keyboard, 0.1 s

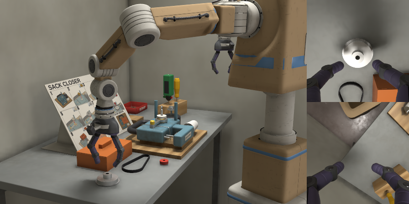R 329 265 1780, 0 100 0, -98 0 -22, 47, tips 0 -32 146, 0 32 147. L -152 457 1132, 0 100 0, -91 0 41, 49, tips 0 33 146, 0 -32 146. Base. Camera 512, 0 23 97, 100 0 0

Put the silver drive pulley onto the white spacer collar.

L> w1
